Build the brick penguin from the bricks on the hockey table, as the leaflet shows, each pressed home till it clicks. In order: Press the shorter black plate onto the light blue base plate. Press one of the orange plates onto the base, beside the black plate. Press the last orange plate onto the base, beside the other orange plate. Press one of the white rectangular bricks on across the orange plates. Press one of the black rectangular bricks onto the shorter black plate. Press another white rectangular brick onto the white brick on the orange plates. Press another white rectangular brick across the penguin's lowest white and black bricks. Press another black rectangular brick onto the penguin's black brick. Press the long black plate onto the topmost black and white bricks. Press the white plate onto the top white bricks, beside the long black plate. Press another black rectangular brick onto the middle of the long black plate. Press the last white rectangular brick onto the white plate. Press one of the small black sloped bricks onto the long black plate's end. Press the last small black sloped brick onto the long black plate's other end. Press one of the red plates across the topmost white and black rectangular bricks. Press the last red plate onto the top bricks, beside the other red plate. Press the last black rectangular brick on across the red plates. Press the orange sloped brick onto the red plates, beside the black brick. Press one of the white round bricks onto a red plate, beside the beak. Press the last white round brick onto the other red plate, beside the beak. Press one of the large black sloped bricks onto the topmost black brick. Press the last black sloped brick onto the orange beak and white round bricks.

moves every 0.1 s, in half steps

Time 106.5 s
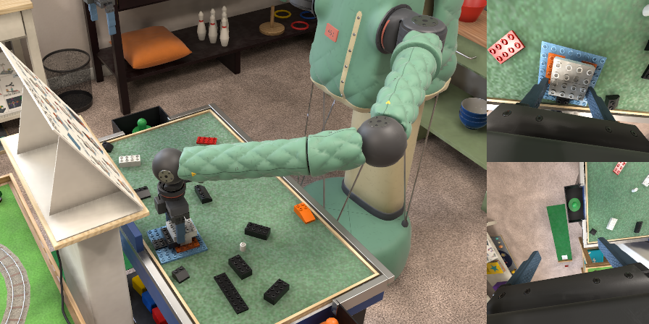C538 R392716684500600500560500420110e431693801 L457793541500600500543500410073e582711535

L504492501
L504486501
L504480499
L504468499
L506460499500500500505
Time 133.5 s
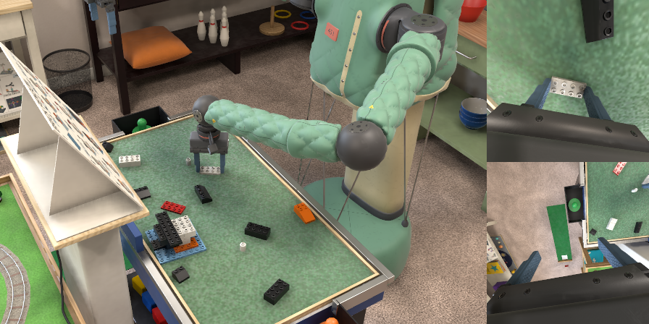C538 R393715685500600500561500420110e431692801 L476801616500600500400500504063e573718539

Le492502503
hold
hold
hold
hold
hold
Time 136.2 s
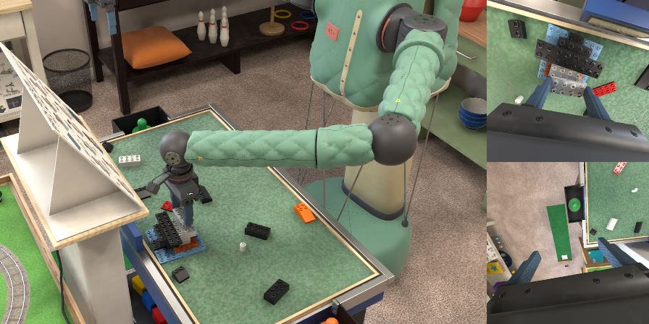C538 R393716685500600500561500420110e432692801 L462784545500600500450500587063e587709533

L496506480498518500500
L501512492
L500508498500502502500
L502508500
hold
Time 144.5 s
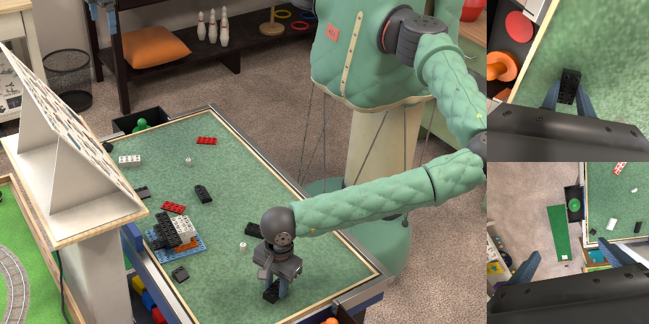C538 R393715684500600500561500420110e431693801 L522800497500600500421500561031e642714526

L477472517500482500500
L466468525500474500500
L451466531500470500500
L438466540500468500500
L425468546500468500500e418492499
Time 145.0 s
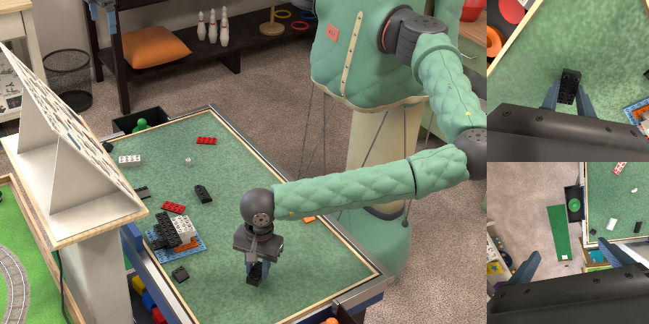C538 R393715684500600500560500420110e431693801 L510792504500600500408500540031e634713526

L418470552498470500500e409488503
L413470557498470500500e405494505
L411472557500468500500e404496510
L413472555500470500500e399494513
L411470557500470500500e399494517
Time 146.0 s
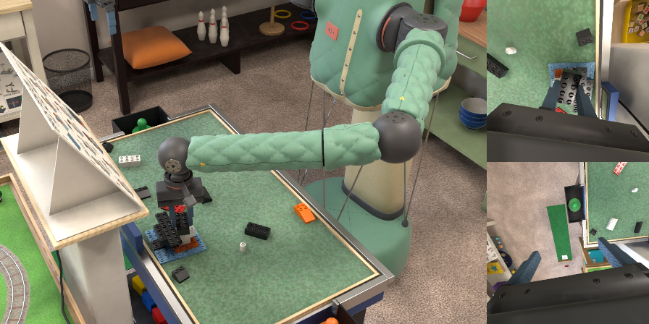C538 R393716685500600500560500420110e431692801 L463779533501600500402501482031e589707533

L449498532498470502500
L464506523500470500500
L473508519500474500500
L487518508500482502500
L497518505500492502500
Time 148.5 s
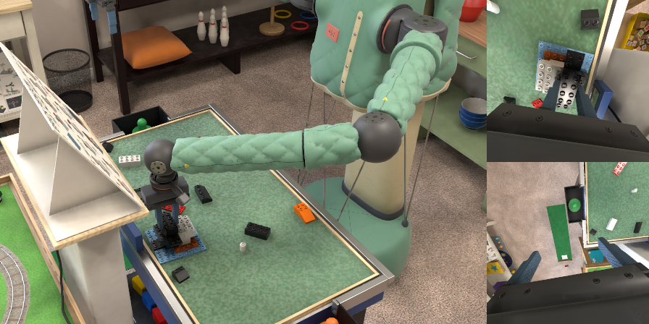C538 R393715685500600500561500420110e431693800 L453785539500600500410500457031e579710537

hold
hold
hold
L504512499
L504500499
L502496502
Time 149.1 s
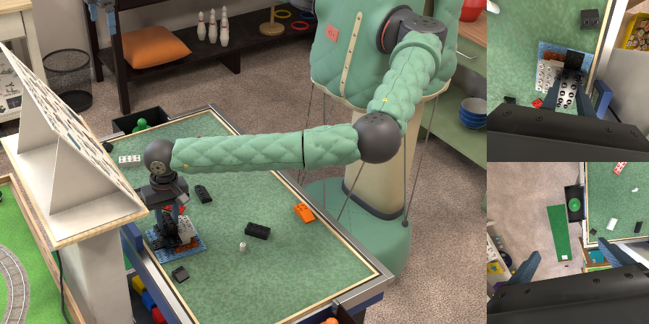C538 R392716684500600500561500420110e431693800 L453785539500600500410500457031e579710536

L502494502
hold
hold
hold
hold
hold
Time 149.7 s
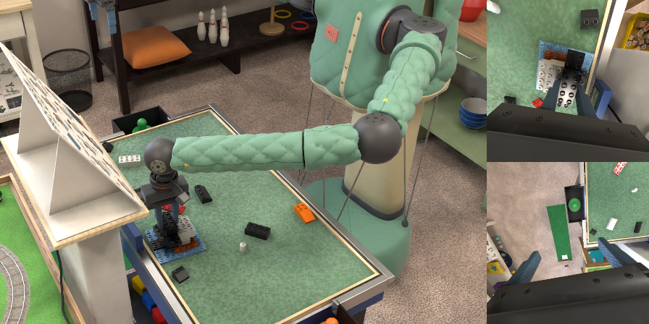C538 R393715685500600500560500420110e431693801 L453784539500600500410500457031e579710536

hold
hold
L502496500
hold
L502500500
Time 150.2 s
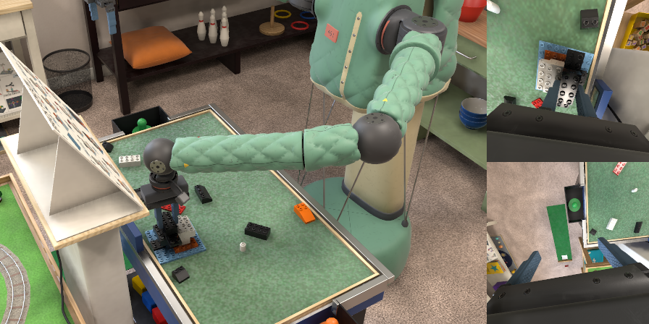C538 R393715685500600500561500420110e431693801 L453784539500600500410500457031e579710536

L502504500
L502508500
L502512500
L504518499
L504524499
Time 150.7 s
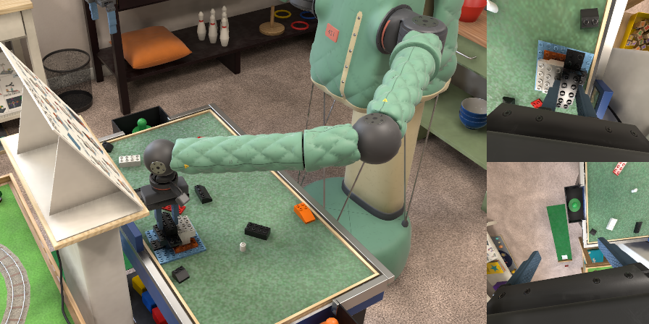C538 R393715685500600500561500420110e431693801 L453785539499600499410499457031e579711536

hold
hold
hold
hold
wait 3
Re496502489 L504508499e485504507
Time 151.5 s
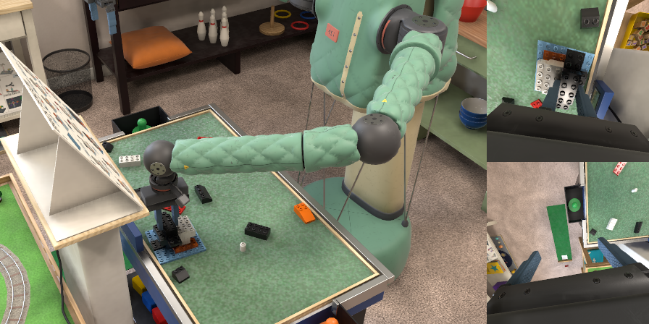C538 R393715685500600500561500420110e431693800 L453786539500600500410500457031e579711537

L504500499500500500510
L504498499
hold
hold
L502492502
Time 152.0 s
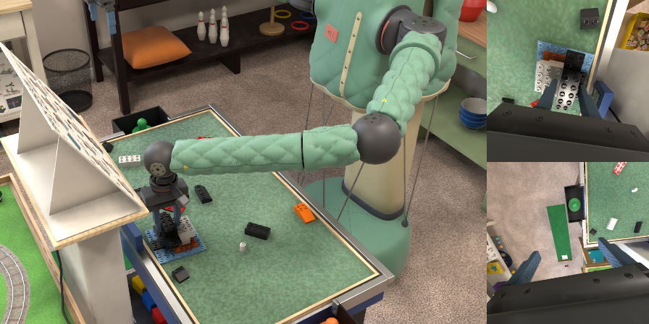C538 R393715685500600500560500420110e431693801 L453786538500600500410500457041e579710536

L503488504
L501482506
L496468513500502500500
L490456524500504500537
L485452537500506500500
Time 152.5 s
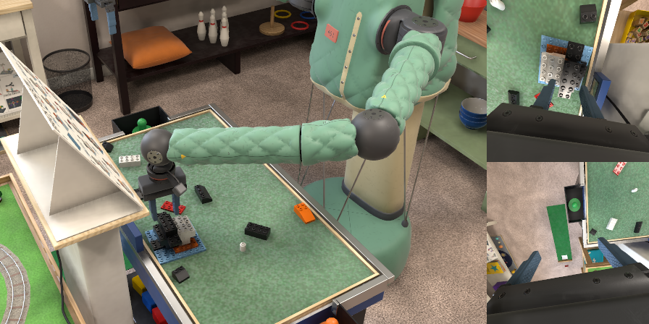C538 R393715684500600500561500420110e431693801 L451780542500600499409500459047e578708537

L481460550500506500500e463486519
L474478566500506500500e451496523
L469496573500506500500e446508526
L464508582502506500500e437510532
L463518588502506500500
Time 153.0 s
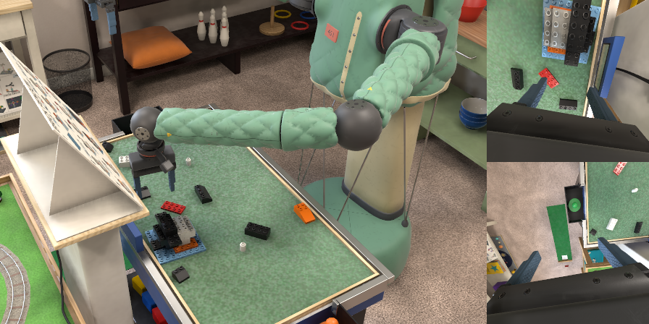C538 R393716685500600500561500420110e431693801 L442776562500600500407500464078e568705542

L460518593500508502500
L461520595500508502500
L462518590500506500500e429516546
L462516592500506500500
L461516595500506500500
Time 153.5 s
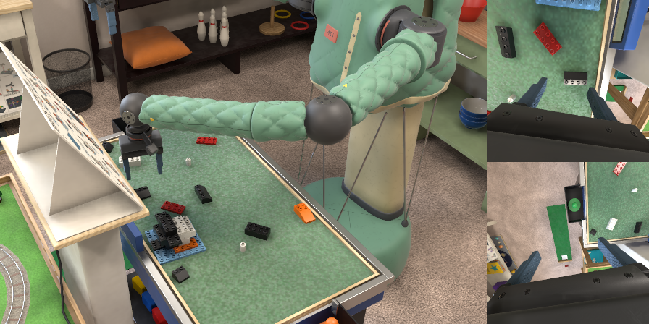C538 R393715685500600500561500420110e431693801 L430782588500600500404500471078e553708551

L460518593500506500500e433526553
L462518590500506502500e433520555
L462520590500506502500e432520559
L463522588500506500500
L465520584500508500500
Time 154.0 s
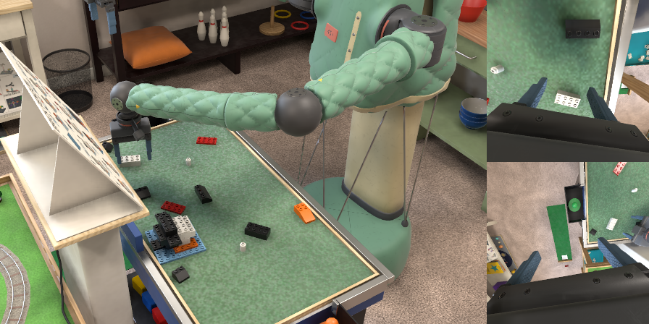C538 R393715685500600500561500420110e431693801 L419788612501600500403501476078e537711564

L472518566500506502500
L478518555500506502500
L483520542500506500500e463524543
L490518532500506500500e467518539
L495508517
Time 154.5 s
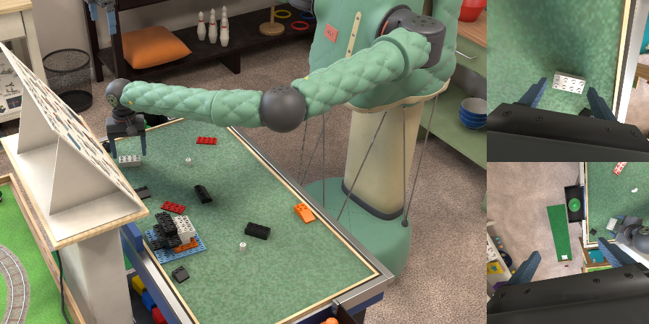C538 R393715685500600500561500420110e431693800 L413794625501600500402500482078e528715574

L501500504500502502500
hold
hold
L502508498
L501520496
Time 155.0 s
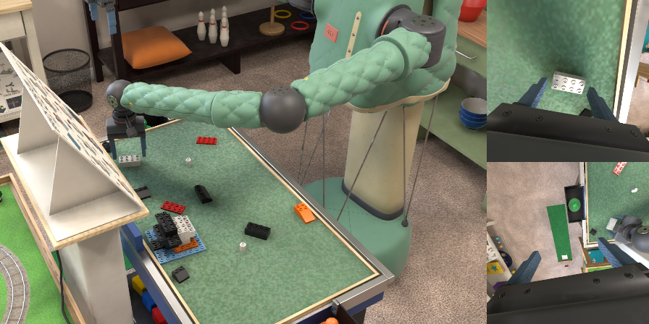C538 R393715685500600500561500420110e431693800 L413796625500600500402500482078e528716574

L502524498500502500500
L502520500
L504512499
L504502499
hold
L502496500500500500460
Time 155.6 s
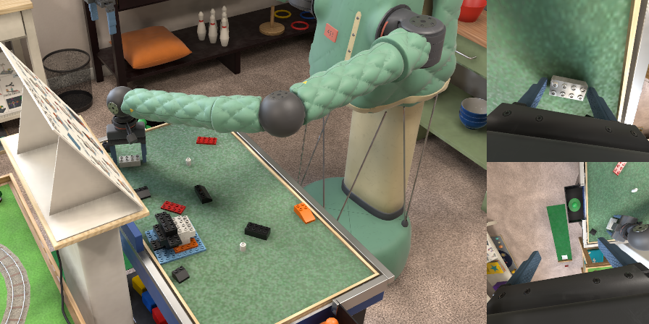C538 R393715685500600500561500420110e431693800 L413800624500600500401500483078e528719574

L502496500500500500460
L502496500500500500460
L502496500500500500460
L504496499500500500490
L504496499500500500490
L502496500500500502490
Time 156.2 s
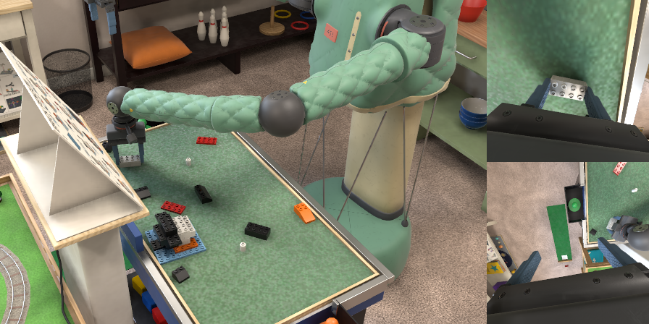C538 R393716685500600500561500420110e431693800 L413800624500600500401500483063e528719574

hold
hold
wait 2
L507490495500504500500
L512480488500508500500
L518470474500518500500
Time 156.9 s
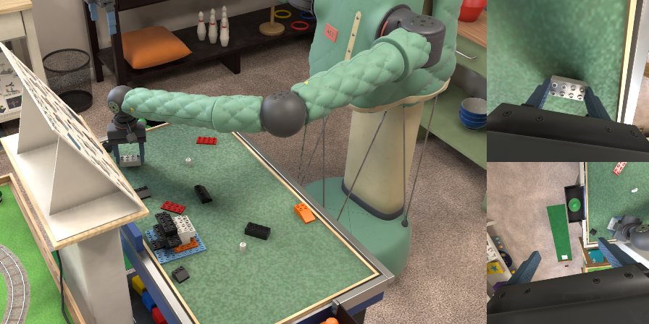C538 R393716685500600500561500420110e431693800 L414799624500600500401500485063e529718573

L522468463500528500500e512488486
L531466447500532500500
L539466436500534500500
L547468422500534500500
L551472413500534498500e547494457
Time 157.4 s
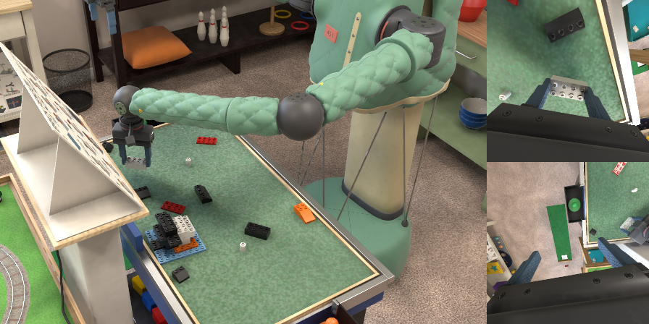C538 R393715684500600500561500420110e431693800 L421791610499600500401499513063e540713561

L554472409500532498500e553494456
L556470406500532500500e557492455
L556470406500534500500e557496457
Re496504489 L554470409500534500500e552496462
L556474408500532500500e553494466
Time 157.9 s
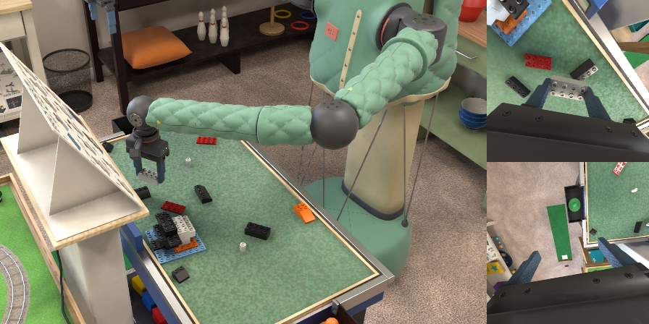C538 R393715685500600500560500420110e431692801 L437783583499600500411500546063e558709547

L557474404500532498500
L555466404500534500500
L556470406500534500500e554500472
Re495506487 L555476411500534500500e546496475
L548484420500532500500
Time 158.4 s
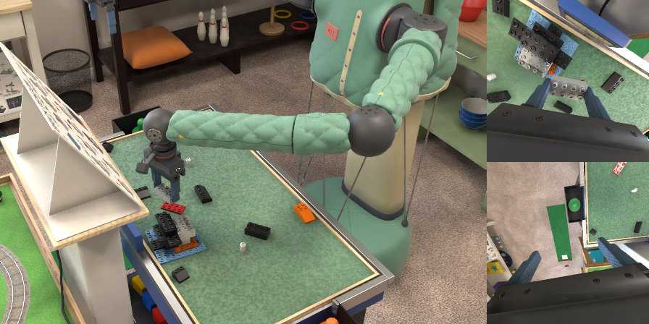C538 R393715684500600500561500420110e431692801 L452776557499600500430500572063e577706537

L542500431500532498500
L534506443500532500500
L527516458500532500500
L521520470500528500500e502516498
Re496500489 L509522484498518500500
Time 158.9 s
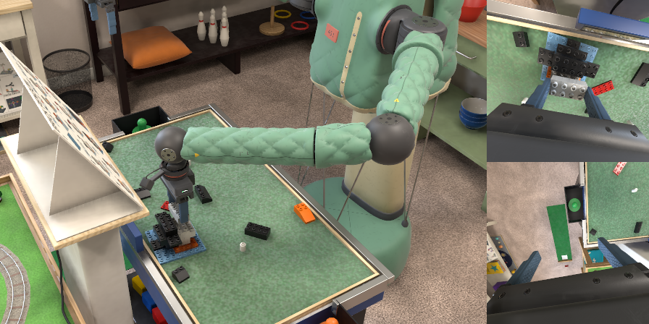C538 R393716684500600500561500420110e431692801 L459779544500600500452500588063e586708534

L502524491498508500500e485520505
Re495514485 L502524498e481518506
L500506498e483508505
Re495510485 Le487514505
hold
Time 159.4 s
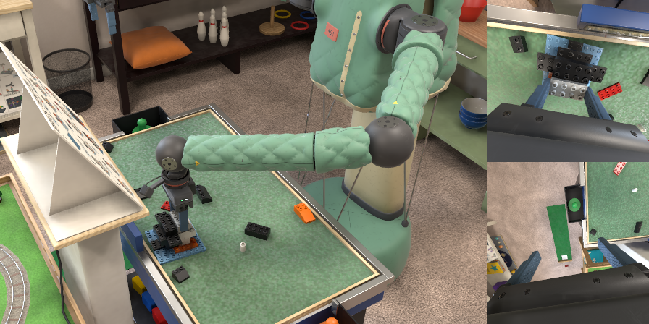C538 R393715684500600500561500420110e431692801 L460784542500600500458500591063e586710534

hold
hold
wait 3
L502498500
hold
L502500500
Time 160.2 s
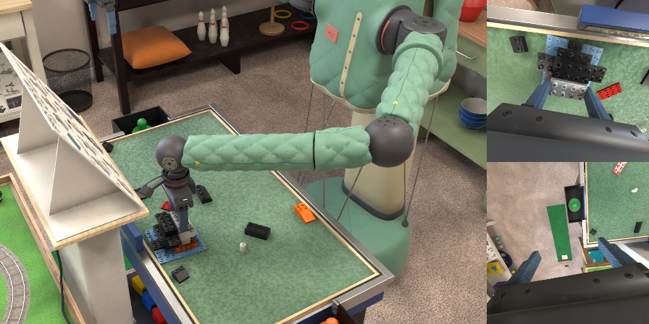C538 R393715685500600500561500420110e432693801 L460784542500600500458501591063e586710534

L502502500
L502508500
L502512500
L502518500
L502524500
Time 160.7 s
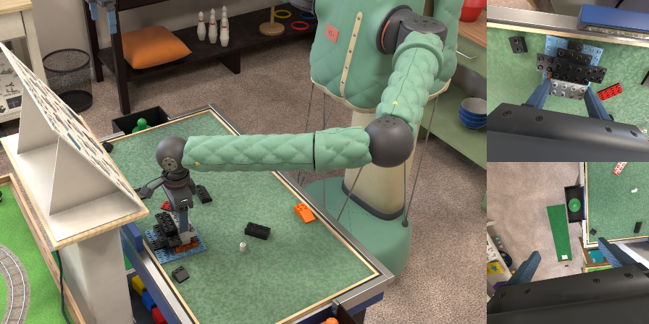C538 R393715685500600500561500420110e431693801 L460785542500600499458501591063e585711534

L502526500
hold
hold
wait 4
L502510500
L504500499500500500510
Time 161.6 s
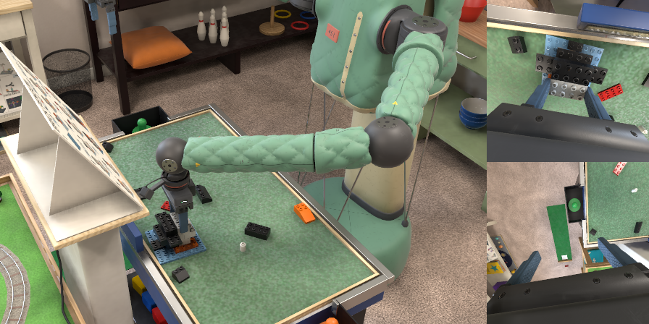C538 R393716685500600500561500420110e431693800 L460786542500600500458500591063e585712534

L504498499
hold
hold
L502492502
L502486502
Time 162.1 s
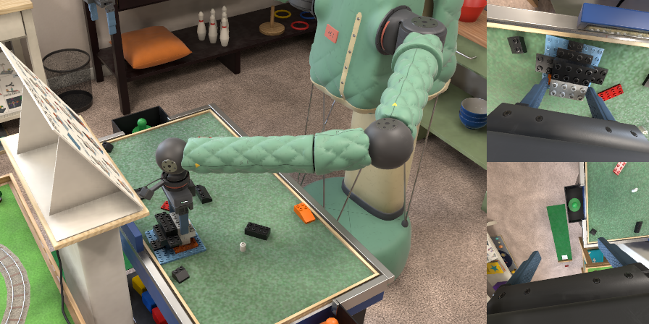C538 R393716685500600500560500420110e432693801 L460786542500600500458500591073e586712534

L501480504500498500500
L498470509500488500500e479492508
L493460516500476502473e473488509
L486460525500468502500e470486512
L482468532500464500500
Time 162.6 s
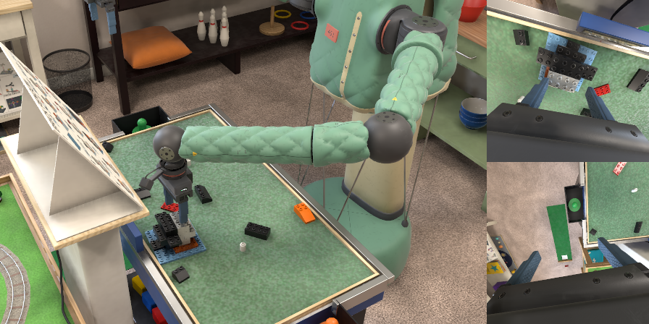C538 R393715685500600500560500420110e432693801 L458778545500600500444500583062e584707534

L475480541500462500500
L470496548502462500500
L465504555502462500500
L464506558500462500500e442508527
L462504560498462500500e440506529
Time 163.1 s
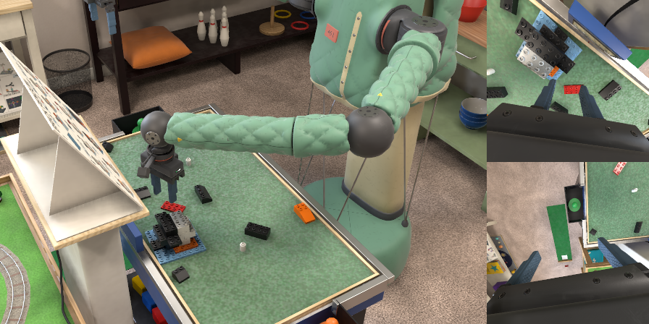C538 R393716684500600500561500420110e431693801 L448777559500600500418500558046e574707539

Re495506487 L462502560500462502500e438508530
L464506560500462502500e443512531
Re495510483 L464506558500464500500e439512532
L464504558500464500500e436510538
Re495510487 L464506560500462500500e439516536
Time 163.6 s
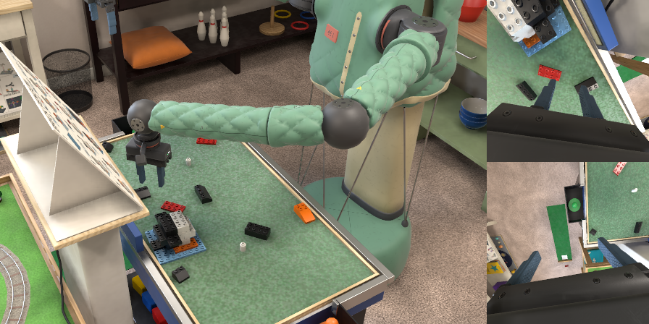C538 R393716685500600500561500420110e431694801 L438779575500600500403500525046e561707546

L462502560500462502500e442514537
L464502558500462502500e442512539
L466510559500462500500e441518544
L464506560500464500500e441518545
L460504560500462500500e438514550
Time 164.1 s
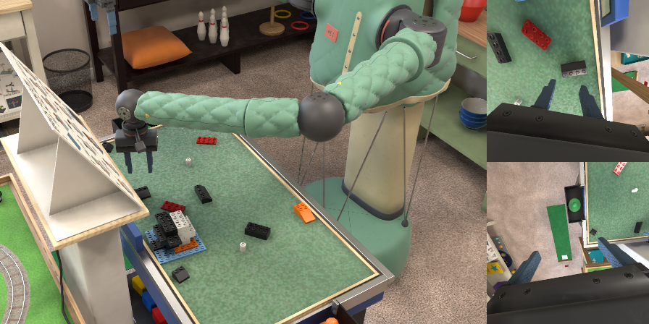C538 R393716685500600500561500420110e431693801 L427781591500600500401500489046e548708555

L462504560500462500500e438514552
Re496504489 L466504557500464502500e444516547
L464502558500462502500e444520551
L462502560500462502500e443518555
L465508561500462500500e444518559
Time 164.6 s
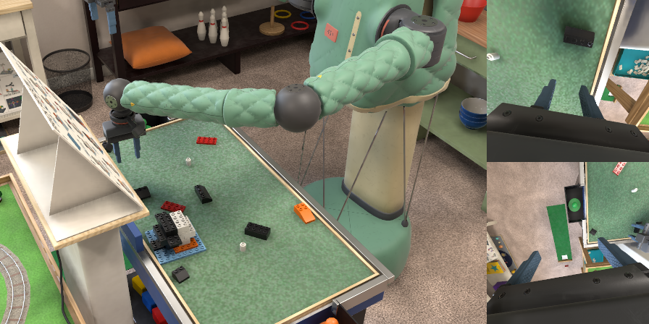C538 R393715685500600500561500420110e431693801 L416783608500600500411500454046e535709566

L464506558500462500500
L462504558500462500500
L464504558500464502500
L466504559500464502500e451518564
L464504560500462500500e448516571
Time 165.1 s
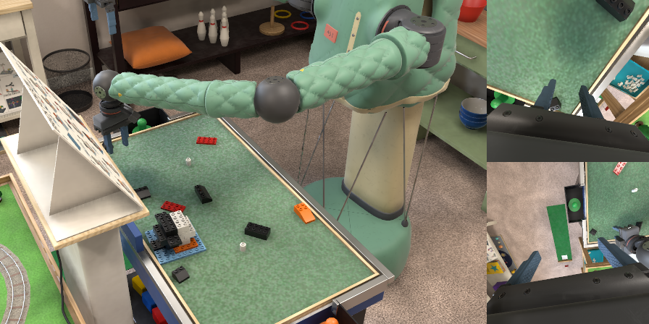C538 R393715685500600500561500420110e431693800 L405786624500600500433500426046e524711580

L462504560500462500500e447518577
L465510555500464502500
L469514551500462502500
L474516544500462500500
L480516536500462500500
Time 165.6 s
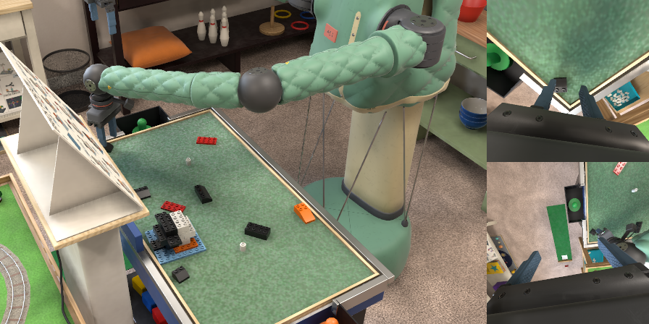C538 R393716685500600500561500420110e431693800 L395790638500600500464500407046e514714595

L485520527498462502500
L490522520498464502500e478522547
L496512511500478500500
hold
hold
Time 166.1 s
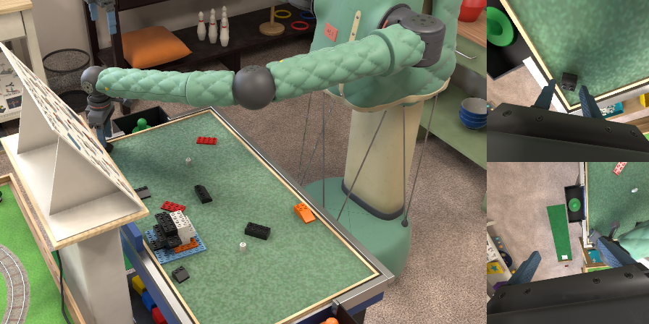C538 R393716685500600500561500420110e431692800 L392794643500600500487500401046e511716601

hold
L502508498500498502500
L502520498500494502500
L502524498
L502518500
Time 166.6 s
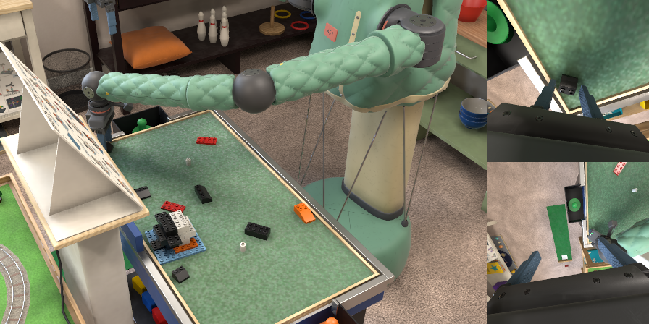C538 R393716685500600500561500420110e431693800 L392799642500600500490500400046e511719601

L502508502
hold
L504496499
L504496499500500500460
L504496499500500500460
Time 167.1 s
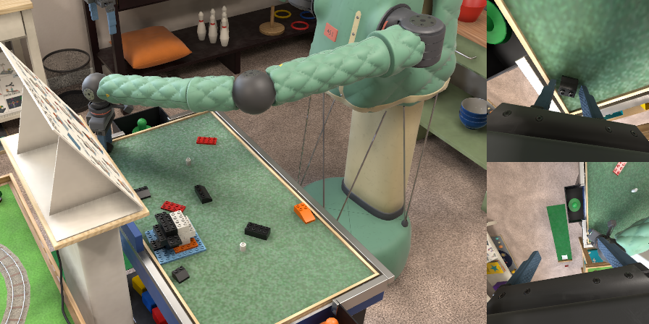C538 R393715685500600500561500420110e431692800 L392800642500600500490500401037e511720601

L502496500500500500460
L502496500500500500469
hold
hold
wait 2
L506488497500496500500
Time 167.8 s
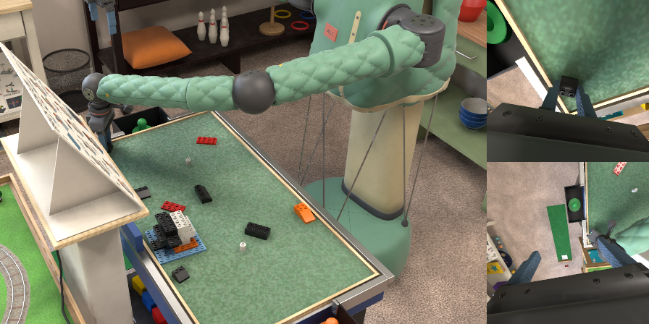C538 R393716685500600500561500420110e431692800 L392800642500600500490500400031e510720601

L508482490500490500500
L513476481500480500500
L519472472500470500500
L526474463500464500500e512494479
L530478456500462500500e514490475
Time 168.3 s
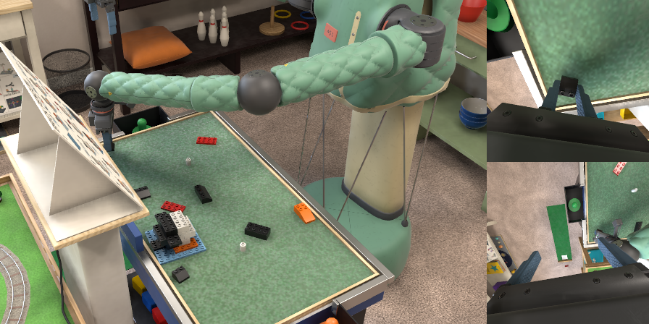C538 R393716684500600500561500420110e431693800 L396794635500600500515500401031e514716594

L535480447500464500500
L538482442500464500500
L541486435500464500500
L541486435502464500500e527500460
L541484433502464500500e528498462
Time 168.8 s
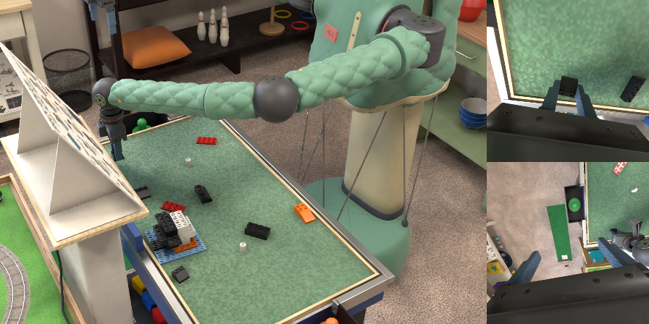C538 R393715684500600500561500420110e431693800 L406790619500600500548500412031e524712579

L541484435500464500500e530496464
L543486433500464500500
L541486435500464500500
L543484433500464498500
L541484435500464498500e529496472
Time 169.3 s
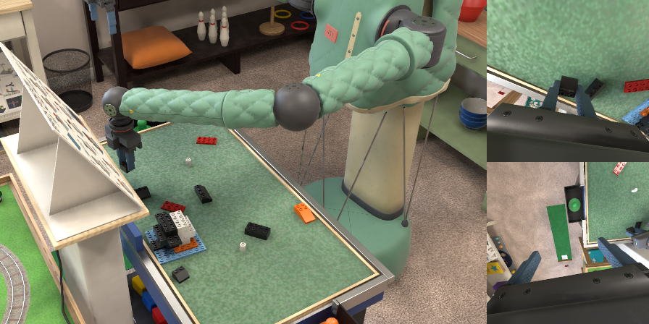C538 R393715684500600500561500420110e431693800 L417787601500600500575500433031e536708566

L541484433500462500500
L543484433500464500500
L543486433500464500500
L541486437500464500500e532502474
L541484435500464500500e532496476
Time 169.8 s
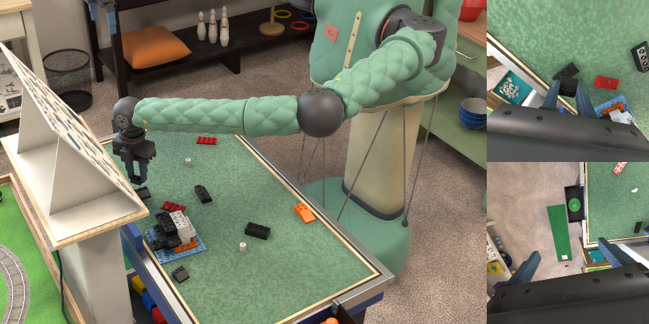C538 R393715684500600500560500420110e431693801 L428784583500600500593500464031e549705554

L541484435500464500500e529498478
L541486435500464500500e531506478
L541482435500464500500e529498480
L541486437500466500500
L541486437500464500500
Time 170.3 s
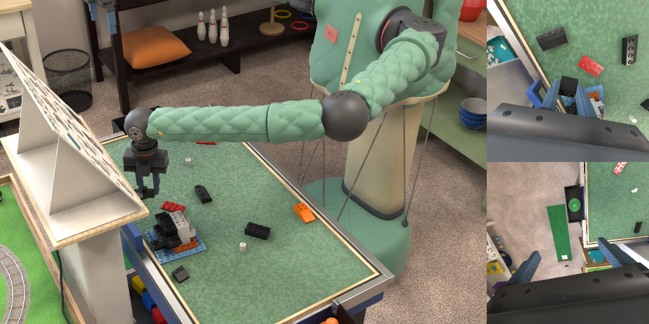C538 R393715685500600500561500420110e431694801 L438781565500600500600500497031e561702546

L538486440500464500500
L534488443500464500500e520502488
L530494452500464500500e515504491
L525500461500464500500e507510495
L521508470500466500500e504516497
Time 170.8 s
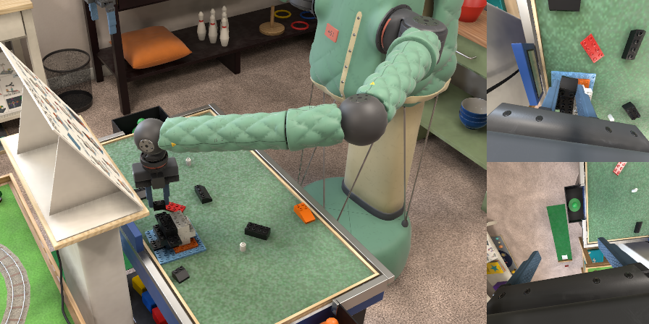C538 R393716685500600500560500420110e431693801 L446780552500600500595500531031e571700541

L516508479500470500500e496514501
L512510486500480500500
L507510493500490500500
L504510497
L504508499
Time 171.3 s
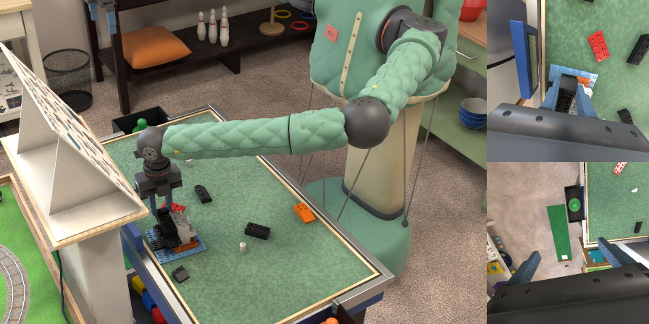C538 R393715685500600500561500420110e431693801 L447783549500600500590500543031e572702540

L504504499
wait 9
L502498500
L502500498
L502502500
L502508500
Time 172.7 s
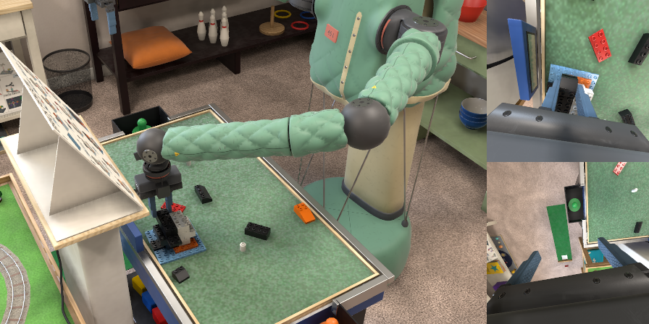C538 R393715685500600500561500420110e431693801 L447784549500600500590500543031e572703540

L502512500
L502516500
L502522500
L502518500
hold
